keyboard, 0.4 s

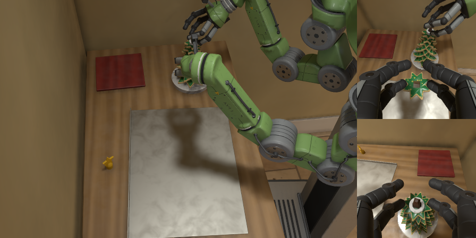R 54 921 1132, -74 65 -17, -22 0 97, 38, tips 18 -27 146, 18 27 146, -18 27 147, -18 -27 146. L 46 875 930, -13 65 75, 99 0 17, 16, tips 18 17 145, 18 -16 145, -18 -24 146, -18 25 146. Base. Camera 2013, 1 78 63, 100 -1 0

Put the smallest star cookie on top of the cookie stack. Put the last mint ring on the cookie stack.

R> d33 r7 w20 e2 x1 L> d6 f1 w95 e6 x1
